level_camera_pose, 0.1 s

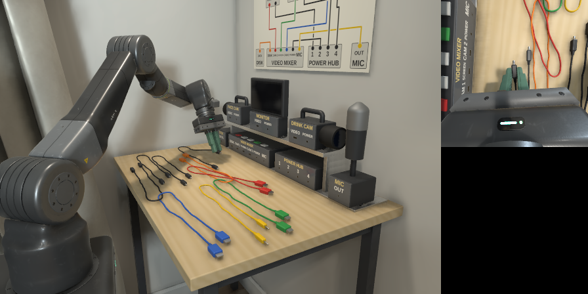R -23 320 1121, 27 89 -36, -81 0 -59, 11. Base. Camera 375, -1 27 96, 100 3 0
R494580530527589464419500441011 B500500500

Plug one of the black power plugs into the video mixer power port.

R497579528534589470434500425000
